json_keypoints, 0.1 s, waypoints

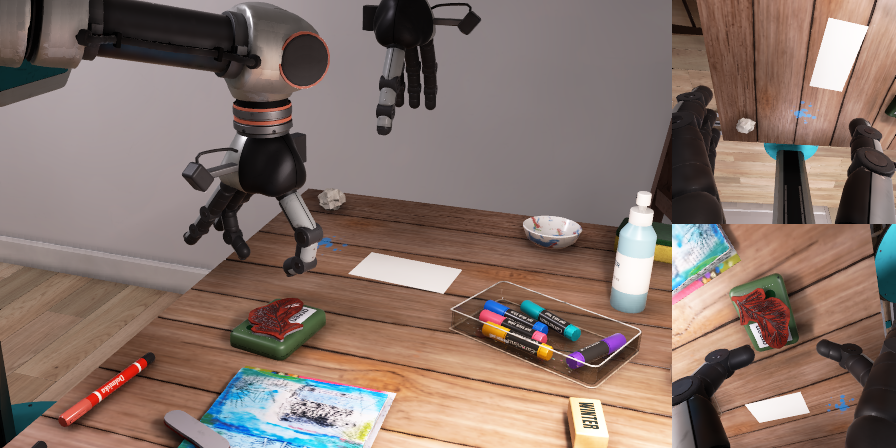R 593 -182 829, 1 0 -100, -93 36 -1, 57, tips 0 -37 133, 23 100 132, 0 38 138, -23 102 129. L 658 109 936, 0 0 -100, 0 -100 0, 126, tips 0 76 145, 23 -74 147, 0 -74 147, -23 -74 147. Camera 933 -915 1193, -31 88 -37, 94 34 1
{"right": {"points": [592.6, -182.4, 948.6, 629.3, -196.3, 828.8, 557.6, -168.4, 828.4], "thumb": [0.0, -36.6, 133.5], "index": [23.0, 100.0, 131.5], "middle": [0.0, 38.0, 137.9], "ring": [-23.0, 102.1, 129.2]}, "left": {"points": [657.9, 109.6, 1056.2, 657.9, 36.4, 936.3, 657.8, 182.5, 936.2], "thumb": [0.0, 75.8, 144.9], "index": [23.0, -74.1, 146.5], "middle": [0.0, -74.1, 146.5], "ring": [-23.0, -74.1, 146.5]}}

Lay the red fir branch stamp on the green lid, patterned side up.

{"right": {"points": [565.0, -183.0, 989.6, 611.7, -201.2, 869.8, 518.9, -165.0, 869.5], "thumb": [0.0, -49.4, 144.8], "index": [23.0, 103.5, 128.1], "middle": [0.0, 48.0, 146.9], "ring": [-23.0, 101.9, 129.5]}, "left": {"points": [657.6, 109.5, 1056.5, 657.6, 36.4, 936.5, 657.6, 182.5, 936.4]}}
